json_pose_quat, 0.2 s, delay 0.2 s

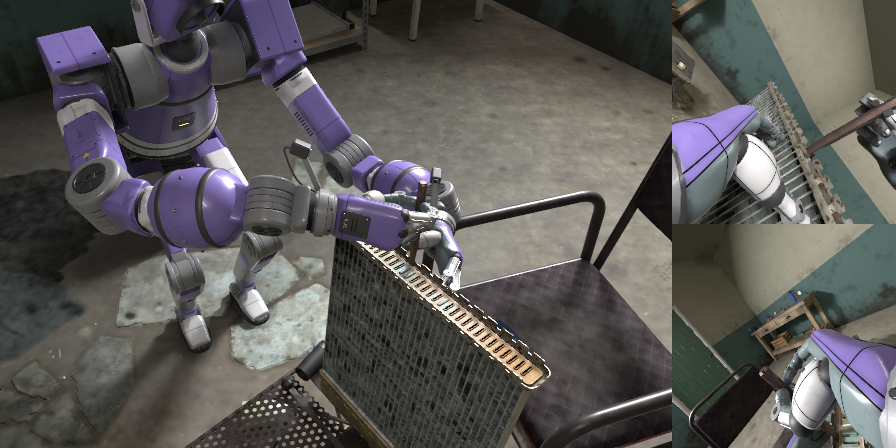R 733 140 951, -8 95 -30, 98 12 13, 1, tips 18 34 107, 19 55 108, 6 45 63, -10 43 55. L 734 123 821, 15 -98 10, -99 -15 0, 94, tips 15 10 124, 21 -99 125, 4 -98 125, -12 -100 121. Camera 1203 -295 1495, -63 38 -68, 52 85 -1
{"right": {"position": [0.733, 0.140, 0.951], "rotation": [0.407, -0.506, -0.627, -0.430], "gripper": 0.001, "thumb": [0.018, 0.034, 0.107], "index": [0.019, 0.055, 0.108], "middle": [0.006, 0.045, 0.063], "ring": [-0.010, 0.043, 0.055]}, "left": {"position": [0.734, 0.123, 0.821], "rotation": [0.485, 0.509, -0.435, 0.563], "gripper": 0.094, "thumb": [0.015, 0.010, 0.124], "index": [0.021, -0.099, 0.125], "middle": [0.004, -0.098, 0.125], "ring": [-0.012, -0.100, 0.121]}}

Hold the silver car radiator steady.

{"right": {"position": [0.724, 0.154, 0.944], "rotation": [0.355, -0.509, -0.672, -0.405], "gripper": 0.000, "thumb": [0.017, 0.051, 0.096], "index": [0.025, 0.031, 0.086], "middle": [0.006, 0.044, 0.063]}, "left": {"position": [0.734, 0.120, 0.822], "rotation": [0.487, 0.506, -0.437, 0.562], "gripper": 0.090, "thumb": [0.016, 0.005, 0.124], "middle": [0.004, -0.101, 0.126], "ring": [-0.012, -0.101, 0.122]}}
